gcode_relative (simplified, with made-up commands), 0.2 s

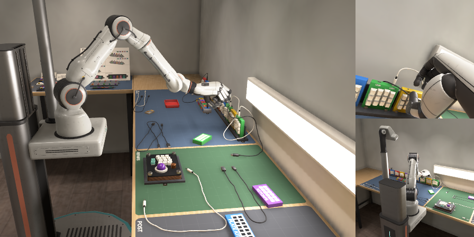R 807 227 135, 59 6 -80, 78 -28 56, 6, tips 25 47 155, 25 87 158, 9 61 105, -14 57 94, -30 56 85. Base. Camera 350 -1356 659, 12 93 -35, 99 -13 1

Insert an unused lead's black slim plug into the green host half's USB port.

G91 G1 X4.3 Y1.9 Z-6.9 A-0.3 B-0.3 C-0.4 S5.4
